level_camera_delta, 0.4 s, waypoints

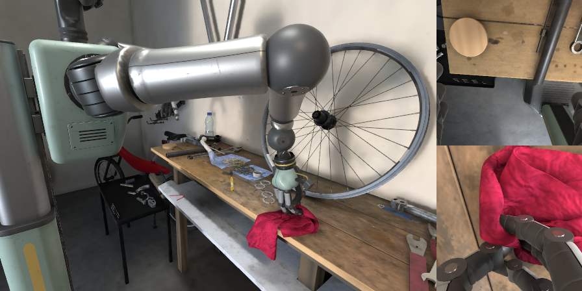R 236 377 617, 25 97 1, -86 23 -47, 0, tips 0 -3 142, 23 -4 143, 0 14 149, -23 -16 138. L -266 190 1275, 0 100 0, 59 0 -81, 126, tips 0 76 145, 23 -74 147, 0 -74 147, -23 -74 147. Camera 404, 0 27 96, 100 -1 0

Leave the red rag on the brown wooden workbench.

R493502530500500499500t500523484i500493496m500471488r500500500 L500500500500500500500
